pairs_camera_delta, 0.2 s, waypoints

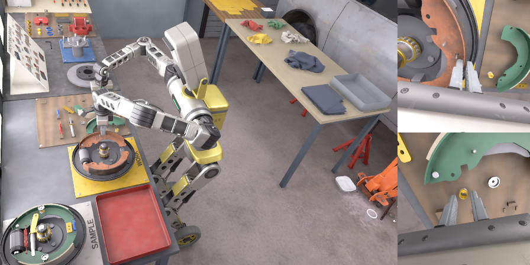R -539 -179 1713, -18 71 68, -91 15 -40, 26. L -448 -5 1436, -18 71 68, -23 -70 67, 6. Base. Camera 1165, 18 -71 -68

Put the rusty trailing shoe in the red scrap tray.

R: position x=+4 y=-13 z=-17 rotation rx=+0.2 ry=-0.9 rz=-0.8 | L: position x=+5 y=-17 z=-17 rotation rx=-0.1 ry=-0.1 rz=+0.0 grip=-6 | base forward=+0 left=+0 turn_left=+0.0
